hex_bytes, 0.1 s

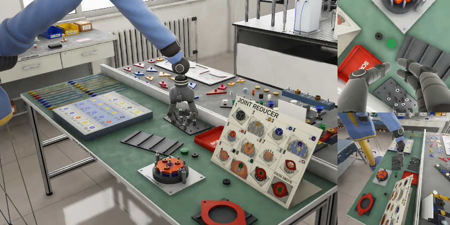R 21 778 1604, 0 100 -1, -97 0 24, 16, tips 0 -20 177, 15 18 178, -15 18 178. Base. Camera 905, -2 41 91, 100 6 0

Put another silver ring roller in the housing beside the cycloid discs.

6CF8418017F87FB855E60800800800800800800800800800800800800
